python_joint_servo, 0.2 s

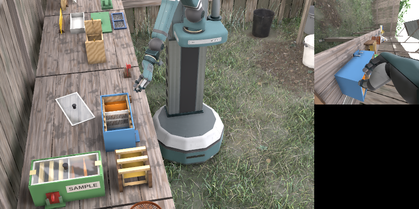R joints 39 33 106 -15 -57, 553 -425 147, 5 -69 -72, 100 6 2, 26, tips 15 26 125, 21 67 126, 4 68 125. Torso joints 644. Base. Camera 2054 -582 1222, -77 13 -62, 18 98 -1
arm.servo_j([0.681, 0.580, 1.855, -0.266, -0.998])
arm.gripper.move(0.026)
arm.move_thumb(0.015, 0.026, 0.125)
arm.move_index(0.021, 0.067, 0.126)
arm.move_middle(0.004, 0.068, 0.125)
torso.move(0.644)
base.move(0.000, 0.000, 0.000)

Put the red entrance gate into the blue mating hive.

arm.servo_j([0.681, 0.507, 2.058, -0.392, -1.008])
